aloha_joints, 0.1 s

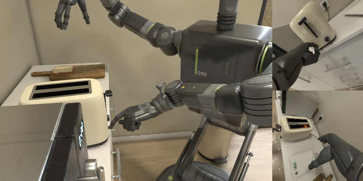R joints 49 105 5 101 106 -96 12, 327 -483 348, 0 0 -100, 100 0 0, 96, tips 15 -12 123, 21 106 124, 4 106 125, -13 107 122, -28 104 102. L joints 101 2 -112 116 19 -67 102, 402 -168 19, 29 -24 -93, -72 58 -37, 0, tips 33 -78 95, 29 -108 122, 5 -40 64, -10 -37 58, -22 -37 54. Torso joints 206. Camera 893 264 518, -70 -56 -46, -62 78 -1
[1.759, 0.044, -1.950, 2.020, 0.336, -1.166, 1.772, 0.00, 0.033, -0.078, 0.095, 0.029, -0.108, 0.122, 0.005, -0.040, 0.064, -0.010, -0.037, 0.058, -0.022, -0.037, 0.054, 0.849, 1.828, 0.084, 1.766, 1.854, -1.672, 0.211, 1.00, 0.015, -0.012, 0.123, 0.021, 0.106, 0.124, 0.004, 0.106, 0.125, -0.013, 0.107, 0.122, -0.028, 0.104, 0.102, 0.206]

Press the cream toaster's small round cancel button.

[1.754, 0.063, -1.952, 2.081, 0.320, -1.210, 1.784, 0.00, 0.033, -0.079, 0.094, 0.028, -0.109, 0.122, 0.005, -0.041, 0.064, -0.010, -0.037, 0.058, -0.022, -0.037, 0.055, 0.849, 1.828, 0.084, 1.766, 1.854, -1.673, 0.211, 1.00, 0.015, -0.012, 0.123, 0.021, 0.106, 0.124, 0.004, 0.106, 0.125, -0.013, 0.107, 0.122, -0.028, 0.104, 0.102, 0.206]
